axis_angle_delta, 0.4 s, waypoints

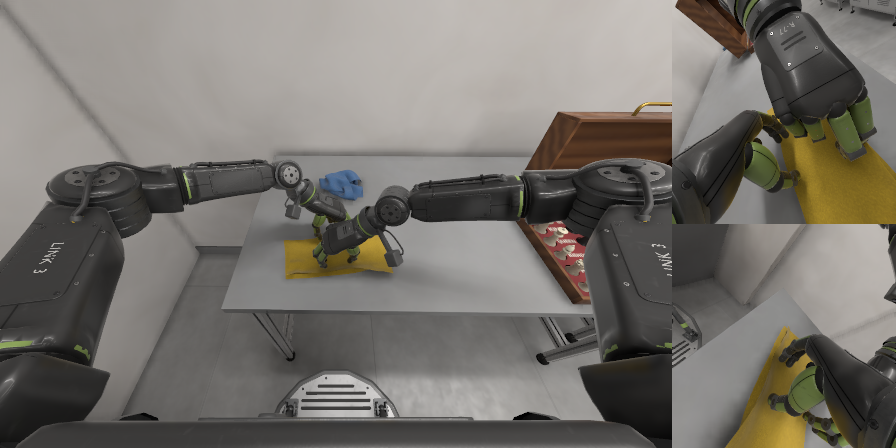R 412 -4 31, 10 4 -99, -11 99 3, 51, tips 15 14 124, 24 80 125, 6 80 125, -10 40 66, -21 39 60. L 498 11 28, -9 0 -100, -11 99 1, 52, tips 15 -13 124, 24 -80 125, 7 -80 125, -10 -40 66, -21 -39 60. Base. Head 0 49. Camera 102 0 531, 66 0 -75, 0 -100 0

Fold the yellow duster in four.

right position: 0.0 -0.1 -1.4; gripper: 5.1; thumb: 0.0 0.1 0.0; index: 0.0 0.0 0.0; middle: 0.0 -0.1 0.0; ring: 0.0 0.0 0.0; little: 0.0 0.0 0.0
left position: 0.0 0.1 -1.2; rotation: -0.03 0.74 0.67 0.2; gripper: 5.2; thumb: 0.0 0.0 0.0; index: 0.0 0.0 0.0; middle: 0.0 0.0 0.0; little: 0.0 0.0 0.0
base: 0.0 0.0 0.0
